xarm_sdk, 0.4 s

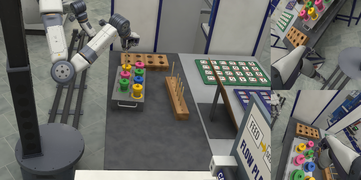R 422 -260 251, 7 4 -100, 70 71 8, 0, tips 18 38 106, 19 53 108, 7 45 62, -10 43 55, -22 42 51. L 267 83 130, -23 18 -96, -78 55 29, 96, tips 15 12 123, 21 -106 124, 4 -106 125, -13 -107 122, -28 -104 102. Base. Camera 1 -1544 953, 29 77 -57, 95 -30 7
right.set_servo_cartesian([421.5, -260.0, 251.0, 175.6, 1.3, 135.1])
right.set_gripper_position(0)
right.move_thumb(18.1, 37.9, 106.5)
right.move_index(18.9, 53.2, 108.5)
right.move_middle(6.8, 45.4, 62.3)
right.move_ring(-10.4, 43.4, 55.2)
right.move_little(-22.5, 42.1, 50.7)
left.set_servo_cartesian([266.6, 82.6, 130.1, 163.0, 0.7, -125.1])
left.set_gripper_position(850)
left.move_thumb(15.1, 12.0, 123.1)
left.move_index(21.1, -105.7, 124.2)
left.move_middle(4.0, -106.2, 125.3)
left.move_ring(-12.6, -106.9, 121.5)
left.move_little(-28.2, -104.4, 102.2)
base.move(0.0, 0.0, 0.0)

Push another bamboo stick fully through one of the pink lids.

right.set_servo_cartesian([422.1, -260.2, 244.7, 175.6, 1.3, 135.1])
right.move_thumb(21.6, 61.9, 88.9)
right.move_index(24.4, 30.2, 87.9)
right.move_middle(6.7, 45.2, 61.8)
right.move_ring(-10.5, 43.5, 55.0)
right.move_little(-21.8, 42.1, 50.5)
left.set_servo_cartesian([266.6, 82.5, 130.0, 163.0, 0.7, -125.1])
base.move(0.0, -0.1, 0.0)
